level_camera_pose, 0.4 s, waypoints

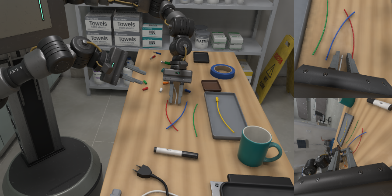R -21 413 772, 86 48 16, -34 79 -51, 22. L 112 572 876, -10 85 -52, -98 0 19, 22. Camera 587, 0 54 84, 100 0 0
R495603443586548516466579449022 L528643469490585448402500519022

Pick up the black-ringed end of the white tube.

R495603443586548517466579449022 L528643469490585448402500519000
